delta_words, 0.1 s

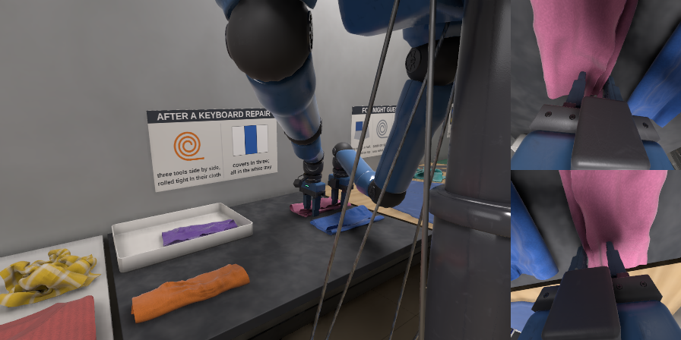R 337 375 1079, -2 100 4, -51 -5 86, 38. L 206 374 1006, -2 100 4, 51 5 -86, 37. Base. Camera 388, -1 20 98, 100 4 0

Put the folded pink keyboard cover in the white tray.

R left 2 down 1 away 4 tipaway 0 close 3 L left 2 down 1 tipaway 0 close 3 B500500500
